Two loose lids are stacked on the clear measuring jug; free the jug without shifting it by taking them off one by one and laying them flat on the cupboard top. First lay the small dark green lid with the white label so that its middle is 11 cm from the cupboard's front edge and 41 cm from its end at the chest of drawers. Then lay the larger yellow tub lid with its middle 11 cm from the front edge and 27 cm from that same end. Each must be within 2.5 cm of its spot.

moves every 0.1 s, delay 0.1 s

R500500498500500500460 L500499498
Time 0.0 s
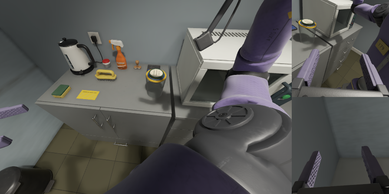C550 R500495310406507532467492406068e568541301 L439540269589507544545485412068e418567206

R500506499502499499460
R500516500506496497460
R499526501510494495460 L501500499
R499533502513492493463
R499537503515492492500
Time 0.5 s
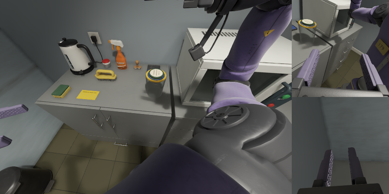C550 R499503311404509527473504404018e563550302 L439540269589507544545485412068e418567206

R499538504515493491500
R500538506515493490500
R500538507515494490500
R500538509515495490500
R500538510515495490500
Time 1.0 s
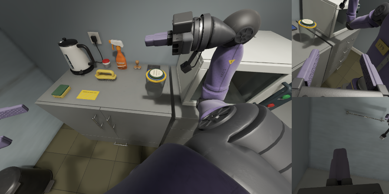C550 R499525315403519518489534407000e555568296 L439540269589507544545485412068e418567206

R501538513515496489500
R501537515515498488500
R501536517515499487500
R502534519514500487500
R503533522514501487500
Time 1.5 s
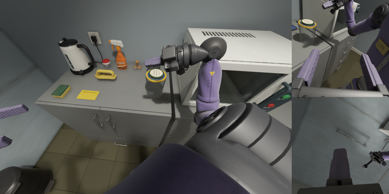C550 R499546324408534520505560420000e554576287 L439540269589507544545485412068e418567206

R503531525513503486500
R504528528511504485500
R505526530510505485500
R505522532509507485500e500494509
R506518533508508484500e498491513
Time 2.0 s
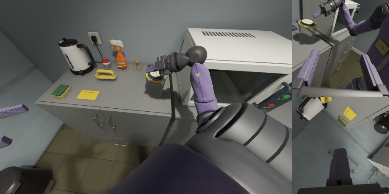C550 R501563340422552534519572433000e556576286 L439540269589507544545485412068e418567206

R506515534506508483500
R506511535504509484500
R507508535502509484500
R508505535500509483500
R508502534499509484500
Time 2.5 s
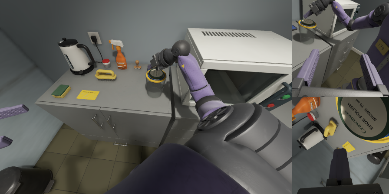C550 R504571359447570547532568434000e555569295 L439541269589507544545485412068e418567206

R508499533498509484500
R507497528497508486500
R506495521497507489500
R504495512499504494500
R502496504500502498500
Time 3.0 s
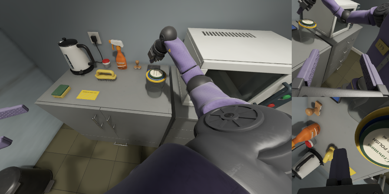C551 R507572374474584548539555426000e546557307 L439541269589507544545485412068e418567205

hold
hold
hold
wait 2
R500498496
hold
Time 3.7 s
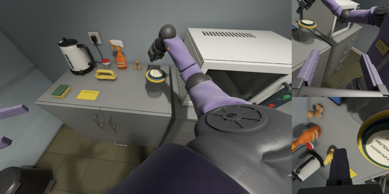C551 R507571375475584548538555426000e545556308 L439540269589507544545485412068e418567205

R501498498
hold
hold
R499508498
R499516498e495509497
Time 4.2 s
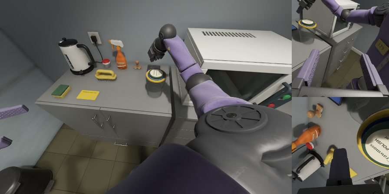C551 R507571375475584548538555426000e545556308 L439540269589507544545485412068e418568205

R498520498
R498520498
R499515498
R501509497
R502503494
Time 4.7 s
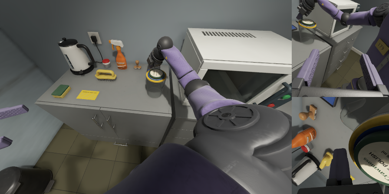C551 R507581375475584548538555426000e545560305 L439541269589507544545485412068e418568205

R503499492
R505499490
R506499488
R506498487
R506498487
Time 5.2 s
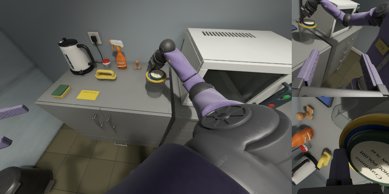C551 R509582370475584549538555426000e549562303 L439541269589507544545485412068e418568205

R507499487
R506499487
R505499491
R503498494
R502490494503500501500e501502499
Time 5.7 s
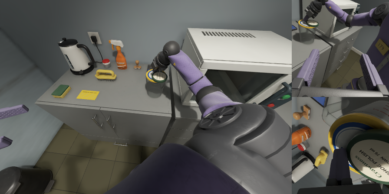C550 R512581365475584549538555426000e554563300 L439541269589507544545485412068e418568206

R503481493506501503532e504502497
R506480489509502505500
R509483485513503506500
R510488482515503507500
R510492481515502508500
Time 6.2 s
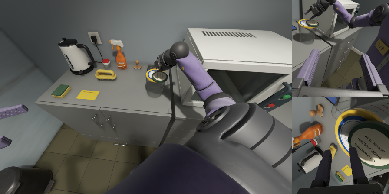C551 R515572360470572563531570435032e560565295 L439540269589507544545485412068e418567205

R509495481515502508500
R509497481515502507500
R510499481516502507500
R510501481516501507500
R510503481516500506500
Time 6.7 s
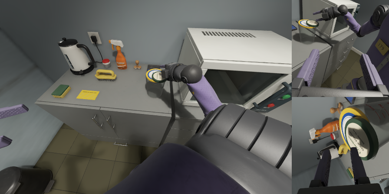C550 R520571350464546581518589458032e565576274 L439540269589507544545485412068e418567206

R509504482515500506500
R508507483515499507500
R507509485515498507500e493504460
R505512487515497507500e496499469
R504514491515497507500
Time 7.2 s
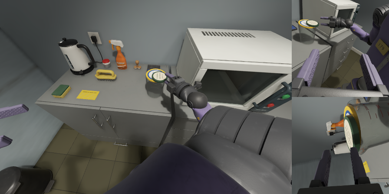C550 R524575341459516590507599486032e564581250 L439540269589507544545485412068e418568206

R503515496512497506500
R501514500508497504500
R500508501504498502500
R500502500501499501500
hold
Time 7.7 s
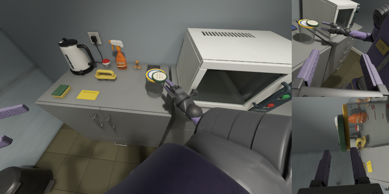C550 R524582340454498589500600502032e569577247 L439541269589507544545485412068e418567206

R500499499
R500499500
R497499507
R494500513
R494500514
R495499511
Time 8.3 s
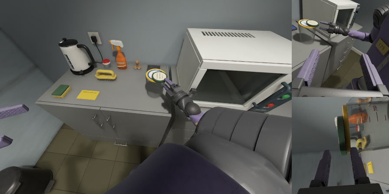C550 R523582344454498589499600501032e567579250 L439541269589507544545485412068e418567206

R497499505
hold
R501499499
R501499499500500500497
hold
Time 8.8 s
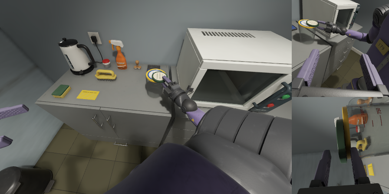C550 R521582347454499589499600501032e566580253 L439541269589507544545485412068e418568206

hold
R501499499500500500497
hold
R500499499501500500497
hold
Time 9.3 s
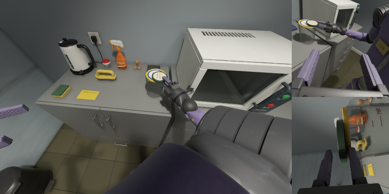C550 R522582347454499589499600501024e566580253 L439541269589507544545485412068e418567206

R501500499500500500497
hold
R501499499500500500497
R500499499
R500499499500500500497
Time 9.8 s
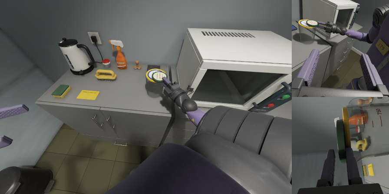C550 R522582347454498589500600502018e566580253 L439541269589507544545485412068e418568206

hold
R501499499500500500497
hold
R500499499500500500497
hold
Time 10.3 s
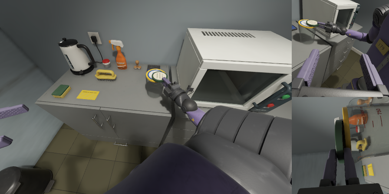C550 R522582347454499589500600501011e566580253 L439541269589507544545485412068e418567206

hold
hold
R501496498500500500497
R501492498
R501487498
R501484498
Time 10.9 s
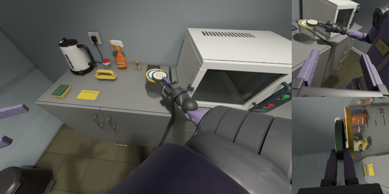C550 R521580347454499589500600501010e566580253 L439541269589507544545485412068e418567206

R501489498
hold
hold
R501499499
R499499498
R487498492500497500500
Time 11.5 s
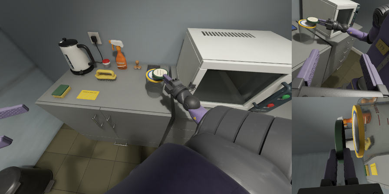C550 R522576346454499589500600501010e565580252 L439541269589507544545485412068e418567206

R473498487499493500500
R460500490497491498500
R450502494496490497500
R446505499495490497500
R446507502495490496500
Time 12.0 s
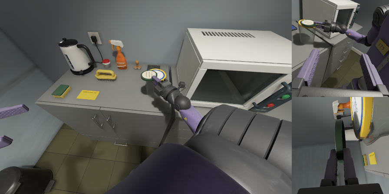C550 R505576343444503582502600497010e558585255 L439541269589507544545485412068e418567206

R446509504495490496500
R447511505494490495500
R448514506494490495500
R449517507494491494500
R451520507494491493500
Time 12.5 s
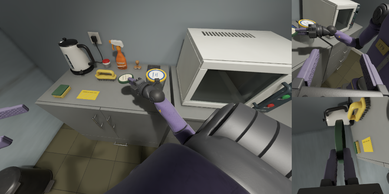C550 R475582346431516570511599489010e540589269 L439541269589507544545485412068e418567206

R453523508494491493500
R457528508494492493500
R461533507494493493500
R469539505494494493500
R479540504495495493500
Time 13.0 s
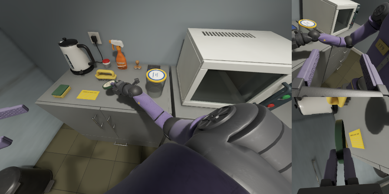C550 R449596351424532556526595481010e524585283 L439541269589507544545485412068e418568206

R491533502497497495500
R499523501
R502514500
R502508499
hold
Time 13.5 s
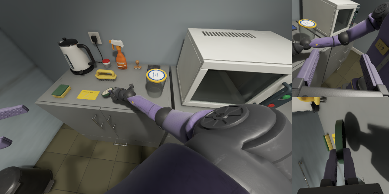C550 R443612352424540551533592478010e518579290 L439541269589507544545485412068e418568205

R502500498
hold
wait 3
R502498498
R503498498
hold
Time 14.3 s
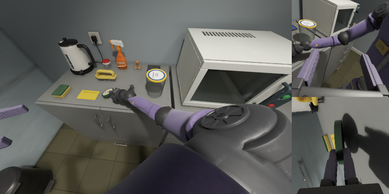C550 R443613352424540551533592478010e519579290 L439541269589507544545485412068e418568205

hold
hold
R502499499500500499540
hold
hold
R501498499
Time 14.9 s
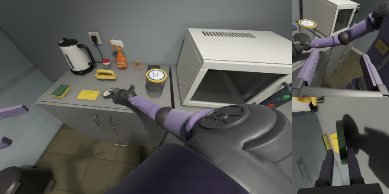C550 R444614352424541551534591478029e519579290 L439541269589507544545485412068e418568206

hold
hold
R501498498499499500500
R500499498496499495500
R500500500493500489500
